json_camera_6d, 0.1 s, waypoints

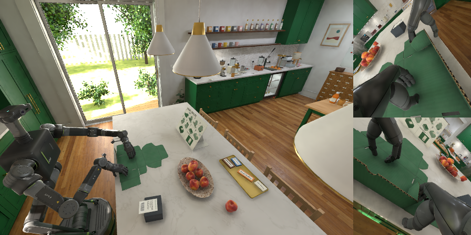R -459 464 1205, -1 86 51, 92 -19 34, 62, tips 15 8 124, 21 86 125, 4 86 125, -12 86 122, -28 88 109. L -440 365 1373, 2 85 53, -61 -41 68, 28, tips 15 -25 123, 21 -67 124, 4 -67 124, -12 -70 122, -28 -72 109. Base. Camera 1042, -1 -85 -53
{"right": {"position": [-0.459, 0.464, 1.205], "rotation": [-0.385, -0.474, 0.792, 0.923, -0.189, 0.335], "gripper": 0.062, "thumb": [0.015, 0.008, 0.124], "index": [0.021, 0.086, 0.125], "middle": [0.004, 0.086, 0.125], "ring": [-0.012, 0.086, 0.122], "little": [-0.028, 0.088, 0.109]}, "left": {"position": [-0.440, 0.365, 1.373], "rotation": [-0.790, 0.334, -0.513, -0.612, -0.410, 0.676], "gripper": 0.028, "thumb": [0.015, -0.025, 0.123], "index": [0.021, -0.067, 0.124], "middle": [0.004, -0.067, 0.124], "ring": [-0.012, -0.070, 0.122], "little": [-0.028, -0.072, 0.109]}, "base": [0.000, 0.000, 0.000]}

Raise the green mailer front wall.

{"right": {"position": [-0.458, 0.463, 1.209], "rotation": [-0.385, -0.473, 0.792, 0.923, -0.189, 0.335], "gripper": 0.057, "thumb": [0.015, 0.012, 0.124], "index": [0.021, 0.082, 0.125], "middle": [0.004, 0.082, 0.125], "ring": [-0.012, 0.082, 0.122], "little": [-0.028, 0.084, 0.109]}, "left": {"position": [-0.441, 0.378, 1.382], "rotation": [-0.785, 0.335, -0.521, -0.619, -0.406, 0.672], "gripper": 0.013, "thumb": [0.015, -0.031, 0.122], "index": [0.021, -0.066, 0.124], "middle": [0.004, -0.067, 0.125], "ring": [-0.012, -0.070, 0.122], "little": [-0.028, -0.073, 0.109]}, "base": [0.000, 0.000, 0.000]}
